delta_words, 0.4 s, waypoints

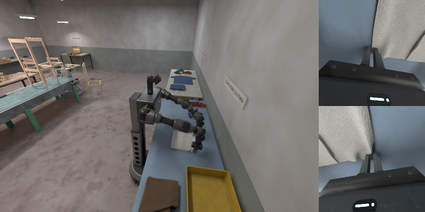R 408 1165 1011, -14 99 4, 96 15 -25, 11. L 476 1165 1269, -14 99 3, -96 -15 25, 10. Base. Camera 1180, 1 50 86, 100 -2 0

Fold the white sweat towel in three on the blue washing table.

R left 3 down 3 tipaway 0 close 7 L left 3 down 2 away 2 tipleft 1 close 5 B500500500
